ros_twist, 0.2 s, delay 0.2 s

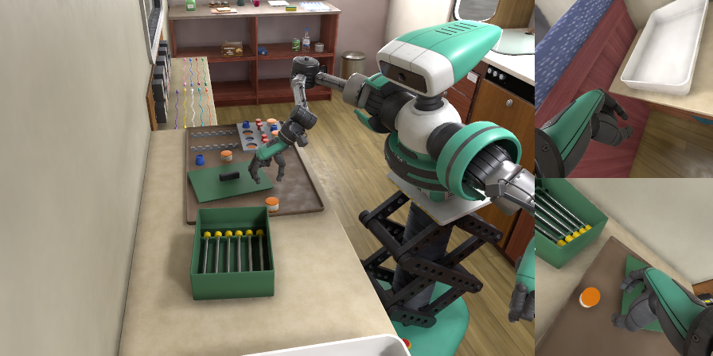R 495 -167 83, -1 0 -100, 97 -25 -1, 49, tips 15 15 124, 23 79 125, 6 79 125, -10 41 66, -21 39 60. L 308 549 204, 0 0 -100, -78 -63 0, 4, tips 15 -33 124, 16 -61 125, 6 -43 74, -10 -40 66, -21 -39 60. Base. Camera 870 850 779, -29 -79 -54, -94 34 0

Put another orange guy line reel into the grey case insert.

right_twist: {linear: {x: 0.005, y: 0.049, z: -0.055}, angular: {x: 0.02, y: 0.00, z: 0.09}}
right_gripper: {position: 0.049}
right_thumb: {thumb_x: 0.000, thumb_y: 0.000, thumb_z: 0.000}
right_index: {index_x: 0.000, index_y: 0.000, index_z: 0.000}
right_middle: {middle_x: 0.000, middle_y: 0.000, middle_z: 0.000}
right_ring: {ring_x: 0.000, ring_y: 0.000, ring_z: 0.000}
right_little: {little_x: 0.000, little_y: 0.000, little_z: 0.000}
left_twist: {linear: {x: 0.000, y: 0.000, z: 0.000}, angular: {x: 0.00, y: 0.00, z: 0.00}}
left_gripper: {position: 0.004}
left_thumb: {thumb_x: 0.000, thumb_y: 0.000, thumb_z: 0.000}
left_index: {index_x: 0.000, index_y: 0.000, index_z: 0.000}
left_middle: {middle_x: 0.000, middle_y: 0.000, middle_z: 0.000}
left_ring: {ring_x: 0.000, ring_y: 0.000, ring_z: 0.000}
left_little: {little_x: 0.000, little_y: 0.000, little_z: 0.000}
cmd_vel: {linear: {x: -0.001, y: 0.002}, angular: {z: 0.00}}
